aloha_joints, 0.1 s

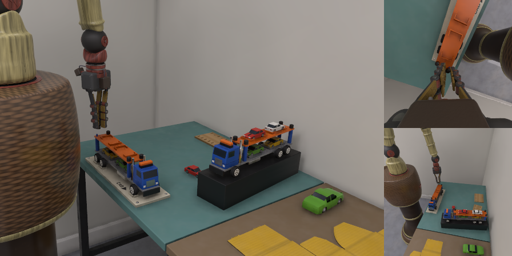R joints -18 8 59 103 -2 10 99, 384 115 143, 1 -1 -100, -98 -19 -1, 12. Torso joints 398. Base. Camera -353 -944 573, 72 62 -33, 66 -75 4
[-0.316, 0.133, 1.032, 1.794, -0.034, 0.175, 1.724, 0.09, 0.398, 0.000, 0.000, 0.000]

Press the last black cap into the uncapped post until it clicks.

[-0.326, 0.158, 1.046, 1.780, 0.000, 0.152, 1.702, 0.05, 0.398, 0.000, 0.000, 0.000]
